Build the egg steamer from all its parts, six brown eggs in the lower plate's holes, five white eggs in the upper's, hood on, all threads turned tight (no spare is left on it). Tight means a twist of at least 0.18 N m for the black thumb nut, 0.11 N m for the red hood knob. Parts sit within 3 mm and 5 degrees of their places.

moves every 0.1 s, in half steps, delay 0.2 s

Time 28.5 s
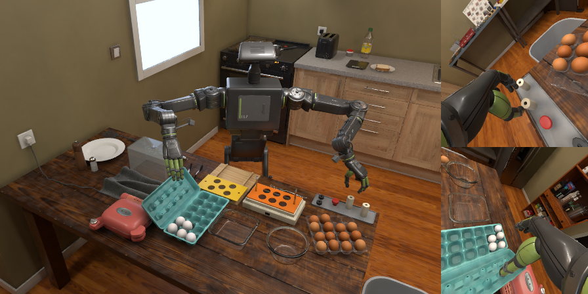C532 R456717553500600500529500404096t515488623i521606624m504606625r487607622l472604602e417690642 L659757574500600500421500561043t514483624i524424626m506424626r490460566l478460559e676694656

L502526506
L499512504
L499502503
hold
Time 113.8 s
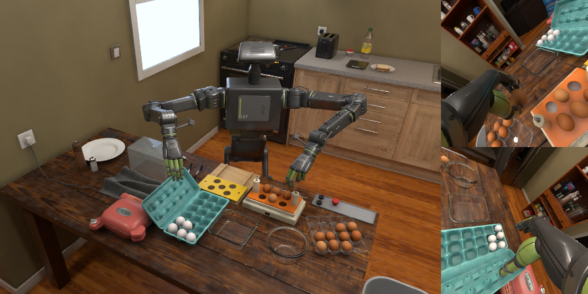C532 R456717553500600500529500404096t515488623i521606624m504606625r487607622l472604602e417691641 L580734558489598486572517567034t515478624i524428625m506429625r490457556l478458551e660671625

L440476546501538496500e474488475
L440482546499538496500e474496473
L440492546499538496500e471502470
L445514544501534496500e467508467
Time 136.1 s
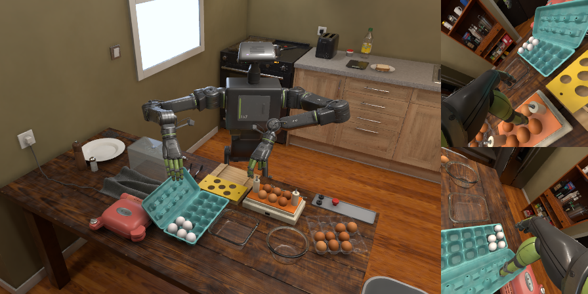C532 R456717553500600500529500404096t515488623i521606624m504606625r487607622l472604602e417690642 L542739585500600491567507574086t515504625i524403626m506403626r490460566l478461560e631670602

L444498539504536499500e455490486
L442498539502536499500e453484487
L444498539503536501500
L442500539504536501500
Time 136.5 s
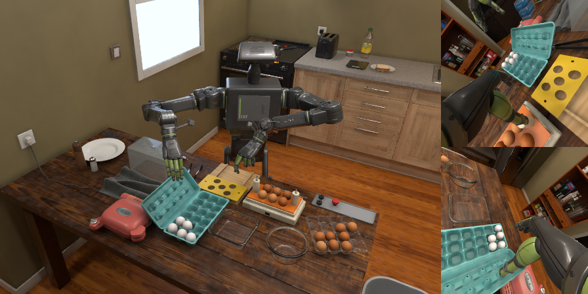C532 R456717553500600500529500404096t515488623i521606624m504606625r487607622l472604602e417690642 L528739593499600494584504554086t515504625i524403626m506403626r490460566l478461560e621669599

L443502537504534499500
L444512539502534499500
L444526539503536501500
L450550534504532501500
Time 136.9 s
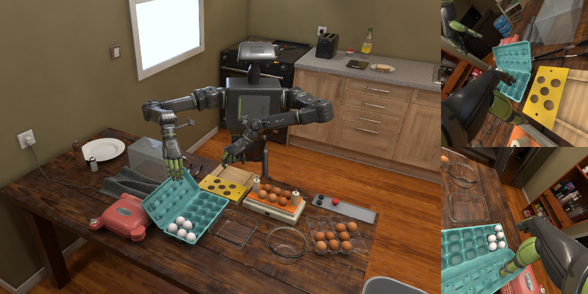C532 R456717553500600500529500404096t515488623i521606624m504606625r487607622l472604602e417690642 L515740601498600497595503530086t515504625i524403626m506403626r490460566l478461560e609668597

L462570526503522501500e450546490
L478582516501514502500
L492584507
L501580504
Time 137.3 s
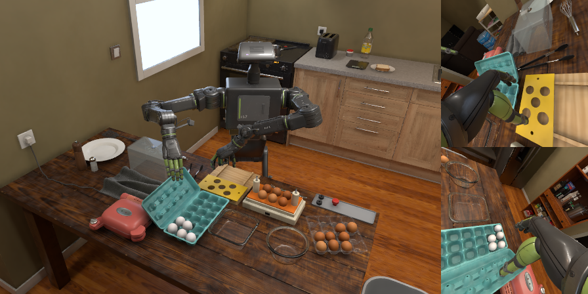C532 R456717553500600500529500404096t515488623i521606624m504606625r487607622l472604602e417690641 L505752607498600499599502510086t515504625i524403626m506403626r490460566l478461560e599677595

L503578503
L503562501
L503542501
L501518502
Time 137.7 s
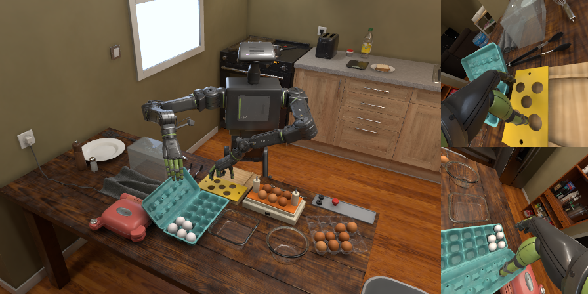C532 R456717553500600500529500404096t515488623i521606624m504606625r487607622l472604602e417690641 L504770607498600500600502508086t515504625i524403626m506403626r490460566l478461560e597692594

L501506504500500500500
hold
hold
L502508499
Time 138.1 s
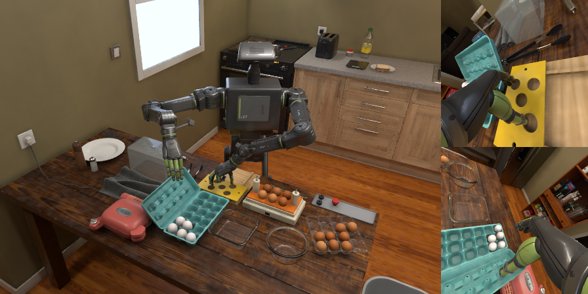C532 R456717553500600500529500404096t515488623i521606624m504606625r487607622l472604602e417690641 L504775607498600500600502508086t515504625i524403626m506403626r490460566l478461560e597694595

L502518499
L500524500e488512502
L500524500
L503514501
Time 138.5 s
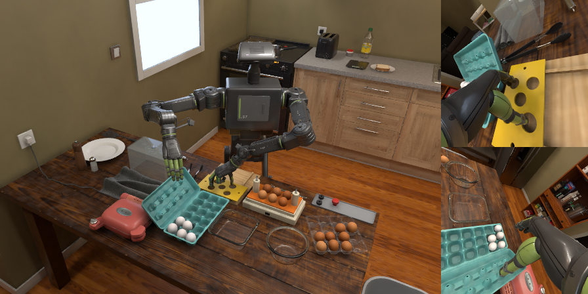C532 R456717553500600500529500404096t515488623i521606624m504606625r487607622l472604602e417690641 L504777607498600500600502508086t515504625i524403626m506403626r490460566l478461560e596696595

hold
hold
hold
Lt500496500i500503500m500504500
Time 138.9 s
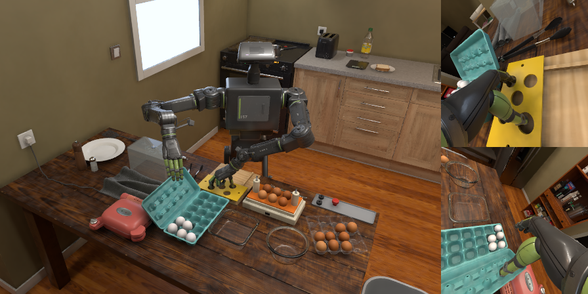C532 R456717553500600500529500404096t515488623i521606624m504606625r487607622l472604602e417690641 L504780607498600500600502508086t515504625i524403626m506403626r490460566l478461560e596698595

L501498502
Lt500496500m500504500
Lt500496500i500502500m500504500
Lt500496500i500502500m500505500
Lt499496500i500502500
Lt499499500i500502500m500500499
Lt500501500i500503500
Lt500499500i500498500m500501500
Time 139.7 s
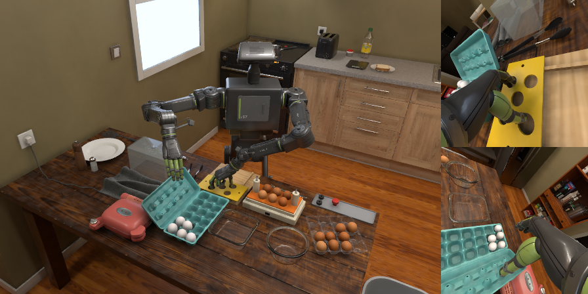C532 R456717553500600500529500404096t515488623i521606624m504606625r487607622l472604602e417690641 L504780607498600500600502508074t515498625i524408626m506409626r490460566l478461560e596698595

Lt500491500i500501500m500505500r500500499l501499499
Lt501483500i499505500m500508500r500500497l501500497
Lt501478499i499509500m500511499
Lr500500497l501500497
Lt500480498i500509500m499514498r500500497l501500497
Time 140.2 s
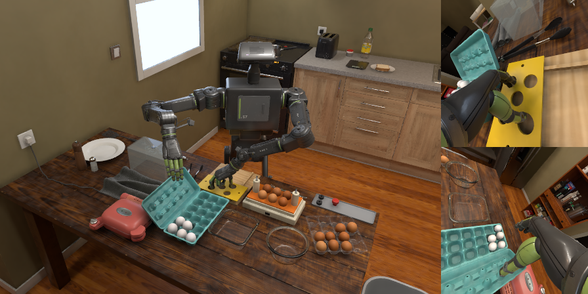C532 R456717553500600500529500404096t515488623i521606624m504606625r487607622l472604602e417690641 L504780607498600500600502508070t516495625i523409626m507410625r490460564l479461557e596698595

hold
Lr500500497l500500498
Lt500479499m499513499r500500497l500500498
L503490501
L503478501i501507500r499499498l500499498
L501458502
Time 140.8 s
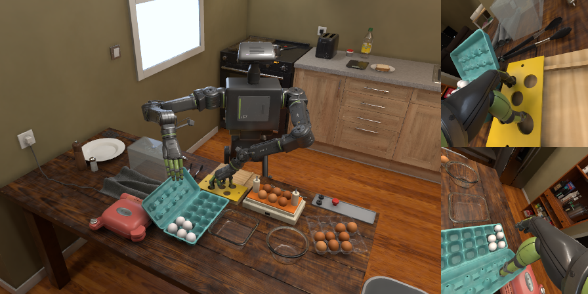C532 R456717553500600500529500404096t515488623i521606624m504606625r487607622l472604602e417690641 L504779607498600500600502508069t515495624i523411626m507411625r491460559l479461553e596697595

L501438504
L503422503r500499498l500499499
L503418501
L501416502e503424501
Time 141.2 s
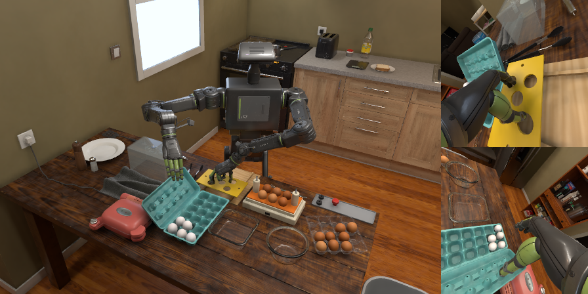C532 R456717553500600500529500404096t515488623i521606624m504606625r487607622l472604602e417690641 L504768607498600500600502509069t515495624i523411625m507410625r490459558l479460552e597689594

L503418501
L512416498r500498499l500499499
L526414491
L548424479
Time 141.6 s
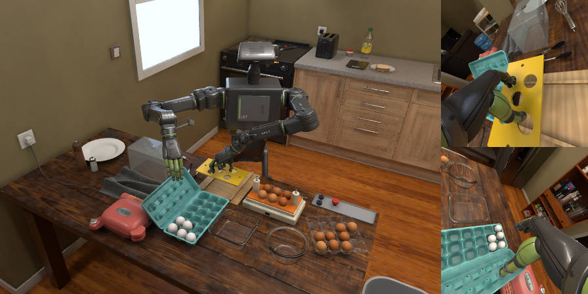C532 R456717553500600500529500404096t515488623i521606624m504606625r487607622l472604602e417690641 L505750606498600500600502508069t515495624i523411625m507410625r490458556l478459551e600673595

L571442467
L587464459e589482518
L596482454e592500521
L598494453e591516524
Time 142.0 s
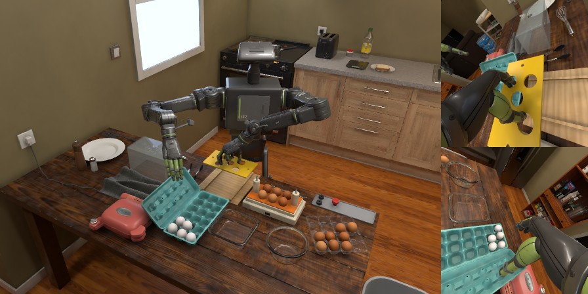C532 R456717553500600500529500404096t515488623i521606624m504606625r487607622l472604602e417690641 L519738600497600499600503509069t515495624i523411625m507410625r490457556l478458550e616665599

L596498454
L596498454
L598498453
L598498453
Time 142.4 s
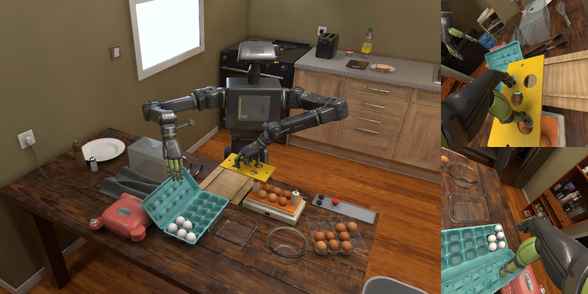C532 R456717553500600500529500404096t515488623i521606624m504606625r487607622l472604602e417690642 L540737589497600500600503509069t515495624i523411625m507410625r490457556l478458550e636670605

L599496451e562524540
L591504456e548520534
L578516462e537524527
L553526475i502507501m498513498
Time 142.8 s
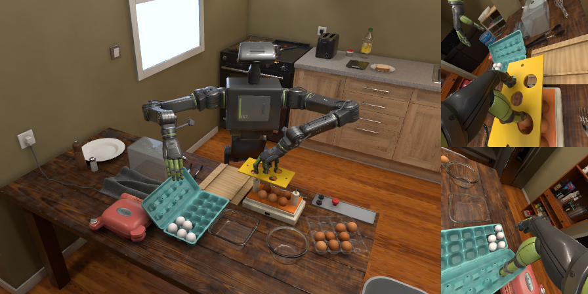C532 R456717553500600500529500404096t515488623i521606624m504606625r487607622l472604602e417690642 L561738579497600500600503509069t515495624i523411625m507410625r490457556l478458550e651676614

L526528489
L506520500
L499508503
L499500503
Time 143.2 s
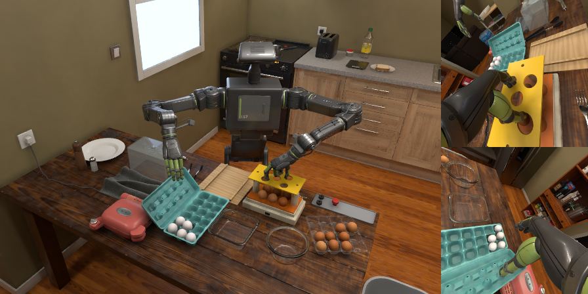C532 R456717553500600500529500404096t515488623i521606624m504606625r487607622l472604602e417690642 L568744576498600500600502509069t515495624i523410626m506410625r490457556l478458550e654680616

hold
hold
L501498504496498501500
L499502504492498501500
L502508506
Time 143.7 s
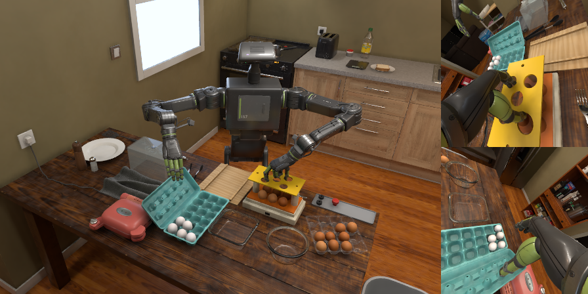C532 R456717553500600500529500404096t515488623i521606624m504606625r487607622l472604602e417690642 L568744576498600499600502509069t515495624i523410626m506410625r490457556l478458550e654680616

L501514504
L501518502
L501520502
L501518502
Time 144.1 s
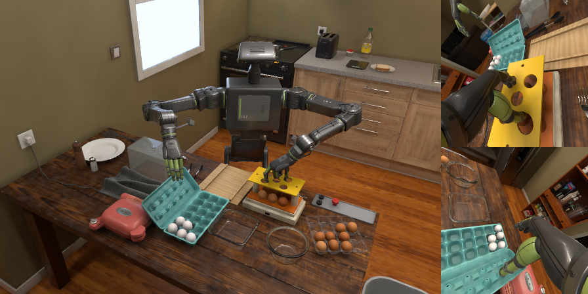C532 R456717553500600500529500404096t515488623i521606624m504606625r487607622l472604602e417690642 L568747576498600496600503509069t515495624i523410626m506410625r490457556l478458550e654681616

L501516502
L503514503498500501500
L503510503
L501504502
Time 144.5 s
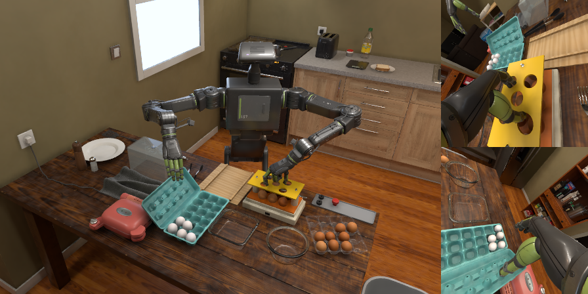C532 R456717553500600500529500404096t515488623i521606624m504606625r487607622l472604602e417690642 L567751576498600496600503509069t515495624i523410626m506410625r490457556l478458550e654683616

L501500502
hold
hold
L503498501501498502500
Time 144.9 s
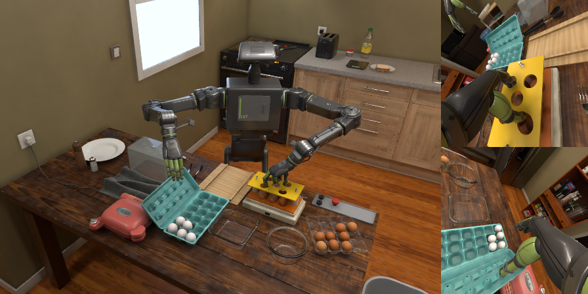C532 R456717553500600500529500404096t515488623i521606624m504606625r487607622l472604602e417690642 L568753576497600496600503509069t515495624i523410626m506410625r490457556l478458550e654684616

hold
hold
hold
hold
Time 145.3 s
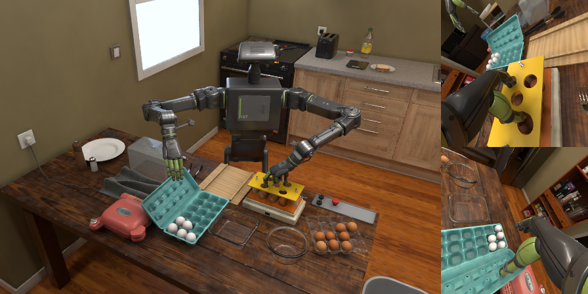C532 R456717553500600500529500404096t515488623i521606624m504606625r487607622l472604602e417690642 L568753576497600496599504510069t515495624i523411626m506410625r490457556l478458550e654684616

Lt500485500i501505500m499509499
Lt500496500i500501500m500503500
Lt500501500i500499500m500499500
Lt500503500i500496500m500496500
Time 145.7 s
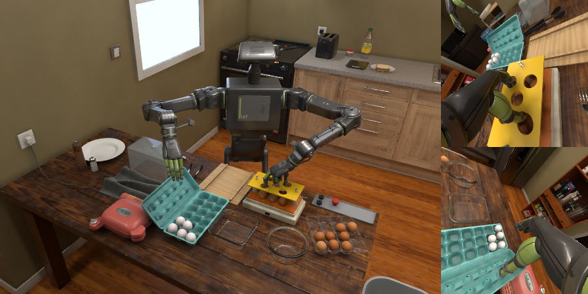C532 R456717553500600500529500404096t515488623i521606624m504606625r487607622l472604602e417690642 L568753576497600496599504510070t515496624i523411626m506410625r490457556l478458550e654684616

Lt500506500i500494500m500495500
Lt500508500i501490500m500493500r500501502l500501501
Lt500506500i500495500m500495500r500502506l501502505
Lt500502500i500500499m500498500r500502504l501503505
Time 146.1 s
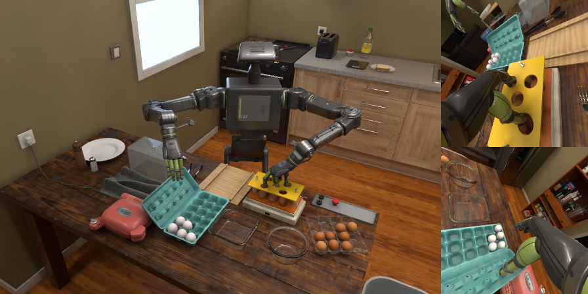C532 R456717553500600500529500404096t515488623i521606624m504606625r487607622l472604602e417690642 L568753576497600496599504510082t515502624i523403626m507405625r490457556l478458551e654684616

Lr500501507l501502506
hold
Lr500500504l500500503
L501496502
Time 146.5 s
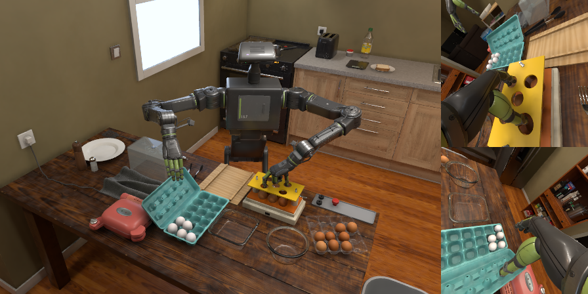C532 R456717553500600500529500404096t515488623i521606624m504606625r487607622l472604602e417690642 L568753576497600496599504510085t515504624i523403625m507403625r490459564l479461558e654684616

L501492502r500500502l500500502
L501480502e497486499
L501470504
L501466504
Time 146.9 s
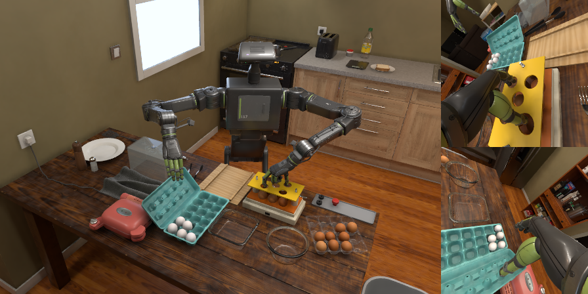C532 R456717553500600500529500404096t515488623i521606624m504606625r487607622l472604602e417690642 L568751576497600496599504510085t515504624i523403625m507403625r490459566l479461559e654683616

L501470502
L503482501
hold
hold
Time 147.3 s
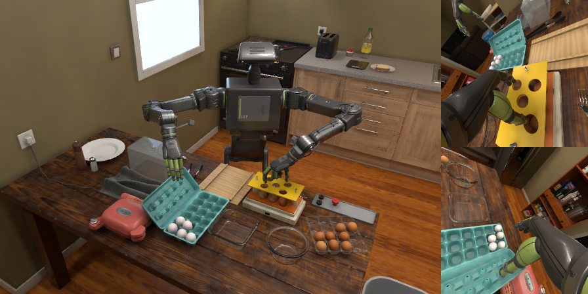C532 R456717553500600500529500404096t515488623i521606624m504606625r487607622l472604602e417690642 L568745576497600496599504510085t515504624i523403625m507403625r490459566l479461560e655680617

L503496501t500499500i500502500m500501500
L505490502500496500500t500488500i500513500m500512500
L510482505500490500500
L524486509500480500500t500489500i500512500m500512500
L536494511500470500500t500490500i500512500m500512500
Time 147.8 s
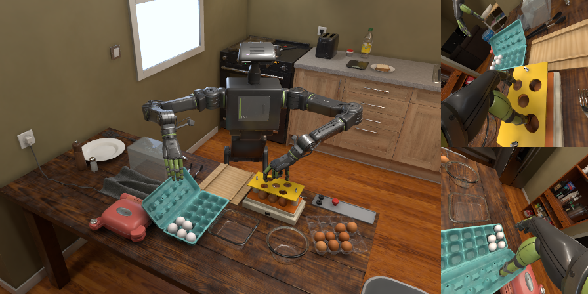C532 R456717553500600500529500404096t515488623i521606624m504606625r487607622l472604602e417690642 L569743576497600496599504514067t515495625i523413625m507411625r490459566l479461560e656679618

L542498511502466499500t500490500i500511500m500512500
L543498513502464499500t500490500i500505500m500507500e528482537
L541498513500464500500t500493500i500504500m500505500
L540498512500464500500t500498500i500503500m500503500
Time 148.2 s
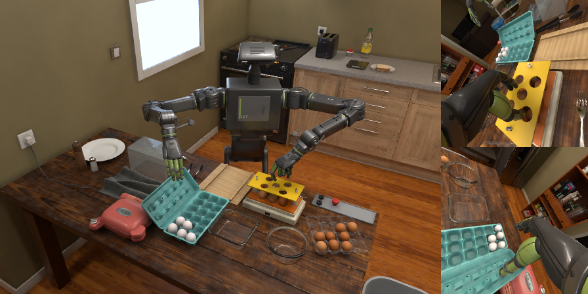C532 R456717553500600500529500404096t515488623i521606624m504606625r487607622l472604602e417690642 L576743578498600496594503534046t515485625i523425625m507424626r490459566l479461560e662676626

L540500512503464501500t500498500i500502500
L540498512501464502500t501494499i500503500m500504499r500500499l500500499
L543498513500462500500t500498500i500499500m499500500r500501500l501500500
L543498513502462499500m500499500
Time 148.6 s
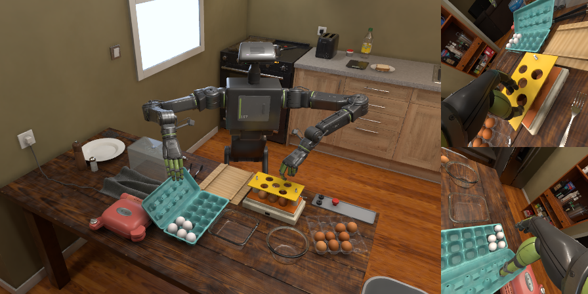C532 R456717553500600500529500404096t515488623i521606624m504606625r487607622l472604602e417690642 L584743580498600496582504558038t515480625i523428625m507427625r490459566l479461560e668677635

L540498512502464499500
L540500512502464499500t500501500
L540500512500464500500
L540500512500464500500
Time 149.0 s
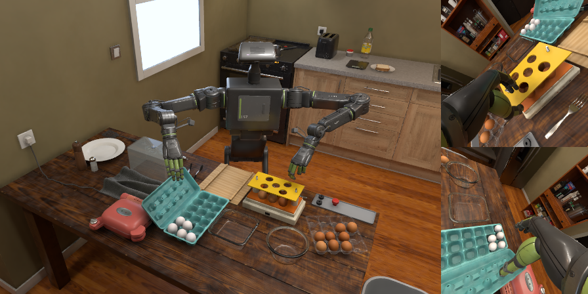C532 R456717553500600500529500404096t515488623i521606624m504606625r487607622l472604602e417690641 L593743582499600497562503578036t515479625i523427625m506427625r490460566l479461560e673679643

L540498512502464499500
L540498512503464501500
L540498512501464502500
L541500513500464500500
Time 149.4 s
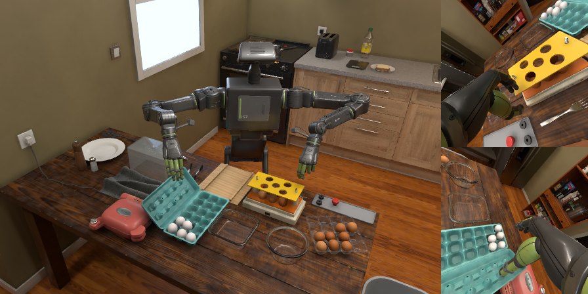C532 R456717553500600500529500404096t515488623i521606624m504606625r487607622l472604602e417690641 L602743585500600497539503592037t515479624i523427625m507427625r490460566l479461560e675682651

L541500513502464499500
L542498511502464499500
L542498511502464499500
L540500512502464499500
